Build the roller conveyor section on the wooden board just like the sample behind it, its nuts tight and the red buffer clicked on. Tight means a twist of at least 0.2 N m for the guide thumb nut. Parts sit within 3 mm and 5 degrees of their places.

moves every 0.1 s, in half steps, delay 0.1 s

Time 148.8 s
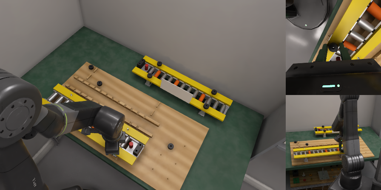C557 R485705323500600500475500597034e450567291

R499498498500396500500
R498500499500396500500
R498500501500396500500
R500500500500396500500
R499498498500396500500
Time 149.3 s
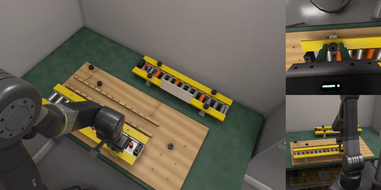C557 R486705323500600500405500532034e450567291

R498498499500396500500
R498500499500396500500
R500500500499396498500
R500498500499396498500
R498498499500396500500
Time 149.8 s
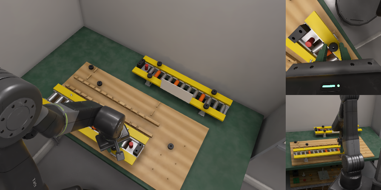C557 R486705323500600500421500439034e450567291

R498500499500396500500
R499500498500396500500
R499500498500396500500
R498498501500396500500
R498498501500396500500
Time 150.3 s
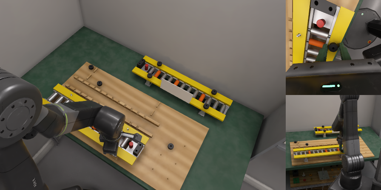C557 R485705323500600500508500400034e450567291

R498498499500404500500
R499500498500418500500
R499500498500444500500
R499500498500474500500
R498498499
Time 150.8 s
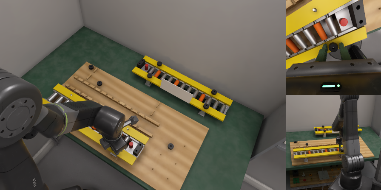C557 R486705323500600500564500423034e450567291

hold
hold
R500500500500500500467
hold
hold
hold
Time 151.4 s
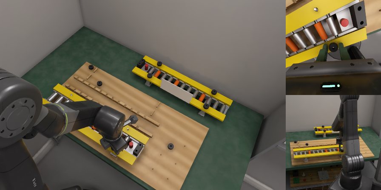C557 R486705323500600500565500424025e450567291

hold
hold
R498498499500516500500
R498498499502542499500
R498498499502568499500
R498498499500588500500
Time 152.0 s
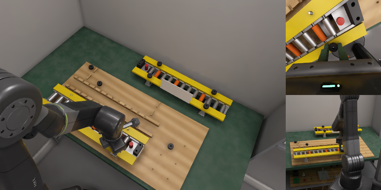C557 R486705323500600500540500409025e450567291

R498498499500598500500
R498498499500602500500
R498498499500602500500
R498498499500602500500
R498498499500602500500
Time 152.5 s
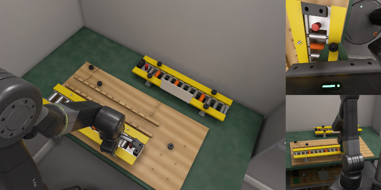C557 R486705323500600500458500409025e450567291

R498498501500602500500
R498498501500602500500
R498498501500602500500
R498498501500602500500
R498498501500602500500
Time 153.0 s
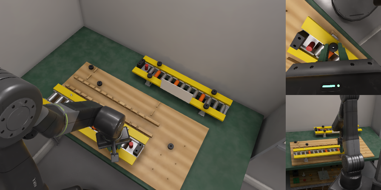C557 R486705323500600500400500493025e451567291

R498498501499602498500
R498498501499600498500
R498498501500600500500
R498498501500602500500
R500498500500602500500
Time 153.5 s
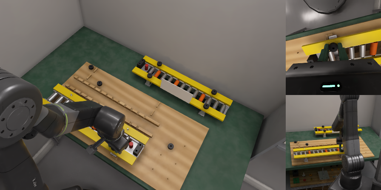C557 R485705323500600500430500571025e450567291

R499498498500602500500
R499498498500594500500
R498498499500578500500
R498498499500560500500
R499498498500540500500
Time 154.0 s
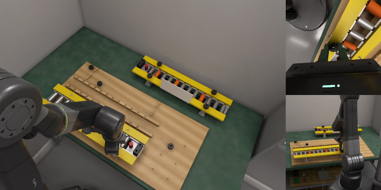C557 R485705323500600500509500600025e450567291

R499498498500522500500
hold
hold
R499498498500504500513
hold
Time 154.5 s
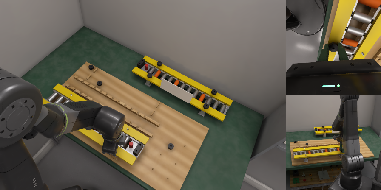C557 R485705323500600500518500598024e451567291

hold
hold
R498496501
R502482499499496498500
R511466501499490498500
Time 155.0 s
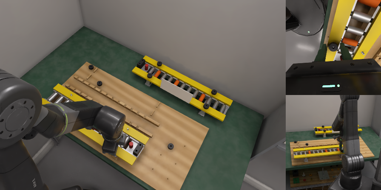C557 R486704323500600500518500598037e450567290

R540458503500470500500
R572462507500450500500
R594478512500440500500
R603496513498438501500
R608504514500436500500
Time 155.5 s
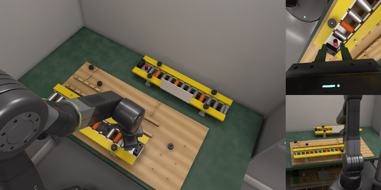C557 R506696325500600500474500596037e457568289

R607506512499434498500
R607506512499434498500
R605510513499436498500
R601524512500436500500
R588540509500438500500
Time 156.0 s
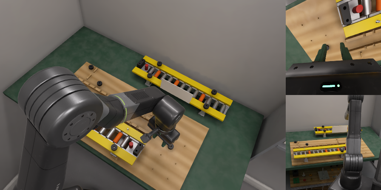C557 R535700329499600500423500563037e476578297

R560554506501448498500
R532560504501458498500
R511548501501472498500
R502530499499488498500
R499514498499496498500
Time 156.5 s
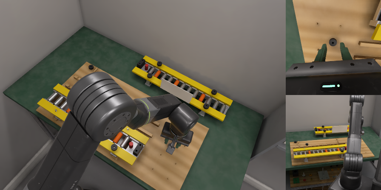C557 R544713330500600500406500535037e487587302

hold
hold
hold
R498512501
R498526501
R498530499
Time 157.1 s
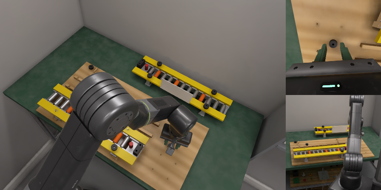C557 R545717331501600500406501534037e488589304

R498524499
R498512499
hold
hold
R499498498500500500463
hold
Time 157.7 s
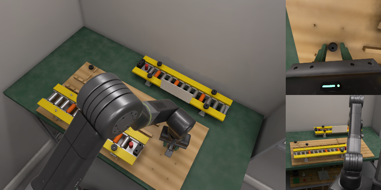C557 R544720330500600500406501534037e490591305

hold
R498500501
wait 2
R498498499
R498486499500498500500
R494468502500492500500
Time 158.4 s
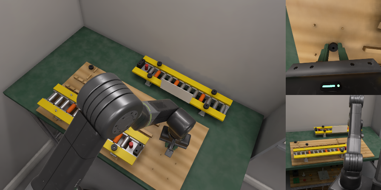C557 R544720330500600500406501534025e490591305

R483446505500474500500
R467432509500454500500
R444434515500440500500
R425446521501436502500
R414462526501434502500
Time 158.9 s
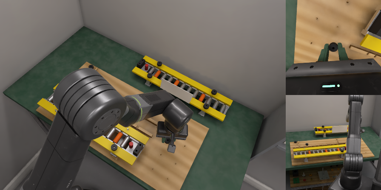C557 R537706333501600500400501503025e480582301

R408472527500434500500
R405476526500436500500
R407476525501436502500
R412478526501436502500
R416484525500440500500
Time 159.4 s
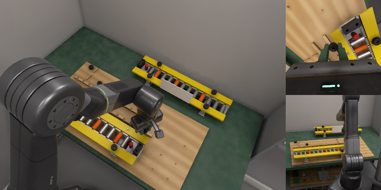C557 R510697340500600500421500439025e460572298

R427496520500450500500
R444506515501462502500
R467516507501478502500
R486518502500490500500
R496510499
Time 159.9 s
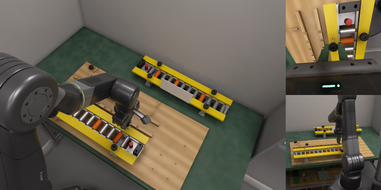C557 R496699345500600500448500415025e454571299

R498502499
hold
hold
R507500494
R512504491
R511510493
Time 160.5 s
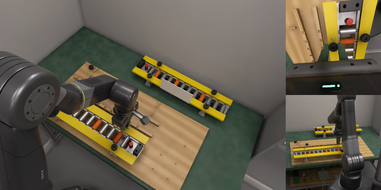C557 R497700344500600500448500414025e455572299

R505516495
R501516498
R499512498
R499514498
hold
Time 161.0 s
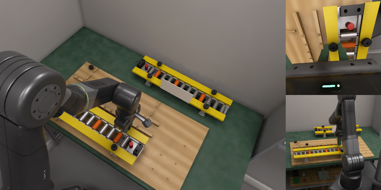C557 R498702343500600500448500414025e456572301

R499516498
hold
hold
hold
R496500501502530499500
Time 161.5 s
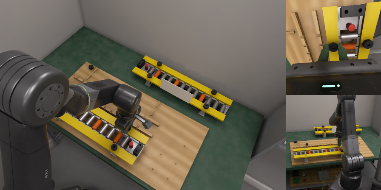C557 R498704343500600500448500414025e457573302

R496500501502560499500
R496500501500582500500
R498500501502596499500
R498500501502602499500
R498500501500604500500
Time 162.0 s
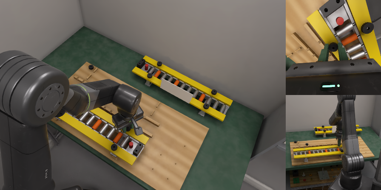C557 R498704343500600500406500465025e457573302

R498500501500604500500
R498500501500604500500
R498500501500606500500
R498500501499606498500
R498500501499604498500
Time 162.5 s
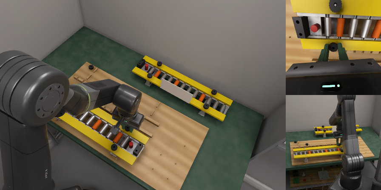C557 R498704343500600500419500558025e457573302

R498500501500604500500
R498498501500604500500
R498498501499604498500
R498498501499604498500
R498498499500604500500
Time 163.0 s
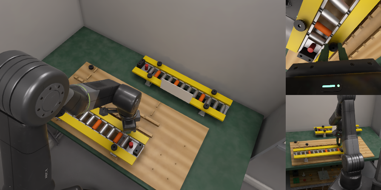C557 R498704343500600500503500600025e457573302

R498498499500604500500
R498498499500604500500
R498498499500602500500
R498498499500602500500
R498498499500604500500
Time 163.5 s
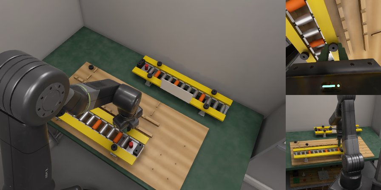C557 R498704343500600500579500562024e457573302

R498498499500602500500
R498498499500588500500
R498498499500570500500
R498498499500540500500
hold
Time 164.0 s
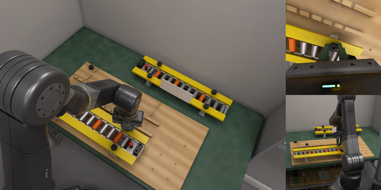C557 R498704343499600500598501481024e457573302

hold
R498498499499500498510
R498498499499500498509
hold
hold
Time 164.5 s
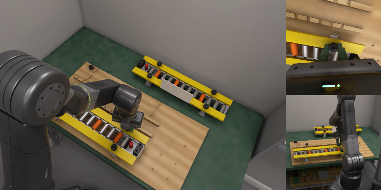C557 R498704343500600500597500475024e457573302

hold
hold
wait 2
R499498498500494500500
R499500498500472500500
R498500499500444500500
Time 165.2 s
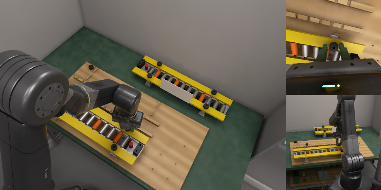C557 R498704343500600500598500479033e457573302

R498498499500418500500
R498498499500402500500
R499498498500398500500
R499500498500396500500
R499498498500396500500
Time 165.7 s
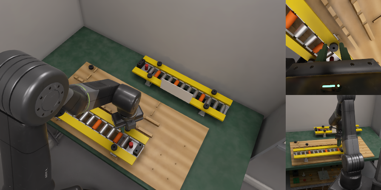C557 R498704343500600500586500550033e457573302

R498498499500396500500
R498498499500396500500
R498500499500396500500
R500500500500396500500
R499498498500396500500
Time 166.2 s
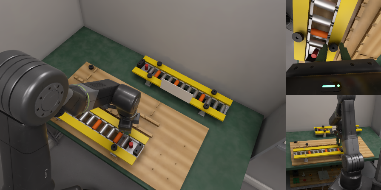C557 R498704343500600500496500600033e457573302

R499498498500396500500
R498498499500396500500
R498498499500396500500
R498498499500396500500
R498500499500396500500
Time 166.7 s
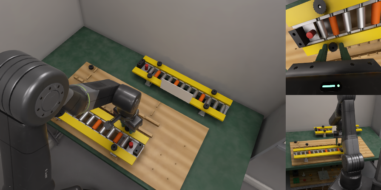C557 R498704343500600500414500552033e457573302

R498500499500396500500
R499498498500394500500
R499498498500394500500
R498498499500396500500
R498498499500396500500
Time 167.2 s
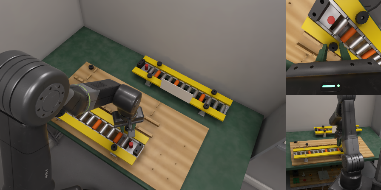C557 R498704343500600500410500456033e457573302

R498498501502396499500
R500498500502396499500
R499498498499396498500
R498500499499396498500
R498500499500396500500
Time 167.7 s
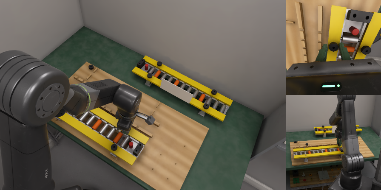C557 R498704343500600500487500401033e457573302

R499498498500398500500
R499498498500412500500
R498498499500430500500
R498500499500460500500
R498500499500486500500
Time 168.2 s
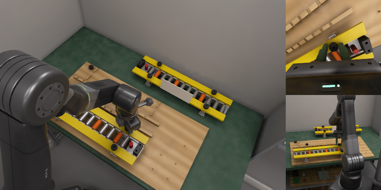C557 R498704343500600500559500419033e457573302

hold
R499498498
R499498498502500499467
hold
R498498499
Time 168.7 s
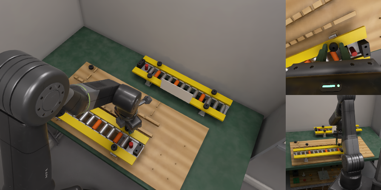C557 R498704343500600500564500423033e457573302

hold
hold
hold
R498498499500506500500
R498498499500530500500
R498498499500556500500
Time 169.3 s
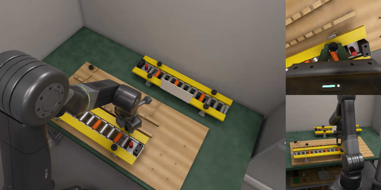C557 R498704343500600500560500420025e457573302

R498498499500580500500
R498498499500596500500
R498498499500604500500
R498498499500604500500
R498498499500604500500
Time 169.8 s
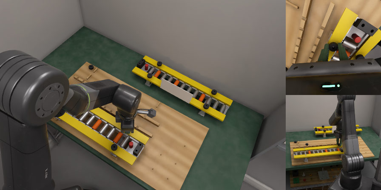C557 R498704343500600500491500400025e457573302

R498498499500604500500
R498498499500604500500
R498498499500604500500
R498498499500606500500
R498498499500606500500
